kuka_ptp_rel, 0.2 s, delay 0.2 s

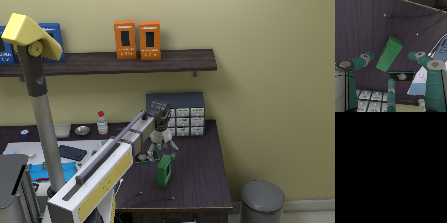R joints -62 57 95 0 -90 -98, 327 522 155, 0 -1 -100, -94 34 0, 87, tips 0 -52 147, 45 26 147, -45 26 147. Torso joints 681. Camera 343 -998 1407, 1 83 -56, 100 -3 -2

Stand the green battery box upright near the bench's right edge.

GRIP(87.6)
SET_torso({t1 1.0})
